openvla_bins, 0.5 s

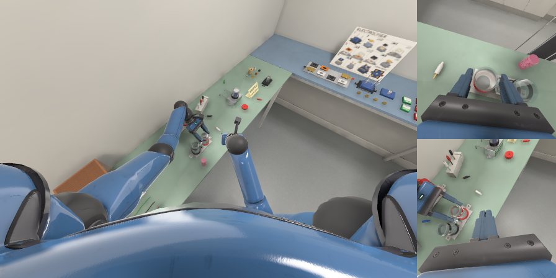R 107 -16 747, 1 -17 99, 100 1 -1, 2. L -27 -17 883, 55 69 47, -55 73 -42, 60. Base. Camera 832, 0 -51 -86

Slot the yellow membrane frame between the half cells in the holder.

128 128 128 128 128 128 0 126 114 102 128 126 125 163 128 128 128
